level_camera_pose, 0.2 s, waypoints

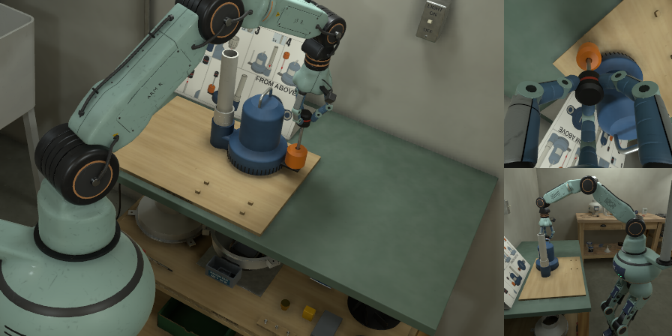R 242 954 1339, -1 100 0, -99 -1 13, 26, tips 0 -20 145, 20 11 145, -18 11 145. Base. Camera 1157, 7 65 76, 99 -11 0
R560739585499600500401499513026t500500500i500500500m500500500 B500500500

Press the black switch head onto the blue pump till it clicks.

R560740585500600500401500513012t500524487i469483479m531482478 B500499500
